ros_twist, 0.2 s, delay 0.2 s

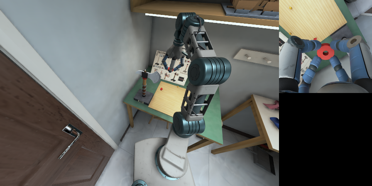R 562 -56 390, 1 0 -100, 34 94 0, 35, tips 0 -26 157, 27 0 157, 0 27 157, -27 0 157. Base. Camera 16 163 773, 64 0 -77, 0 -100 0

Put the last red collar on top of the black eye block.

twist: {linear: {x: 0.062, y: 0.258, z: 0.005}, angular: {x: -0.01, y: -0.03, z: 0.84}}
gripper: {position: 0.020}
thumb: {thumb_x: 0.000, thumb_y: 0.000, thumb_z: 0.000}
index: {index_x: 0.000, index_y: 0.000, index_z: 0.000}
middle: {middle_x: 0.000, middle_y: 0.000, middle_z: 0.000}
ring: {ring_x: 0.000, ring_y: 0.000, ring_z: 0.000}
cmd_vel: {linear: {x: 0.000, y: 0.000}, angular: {z: 0.00}}
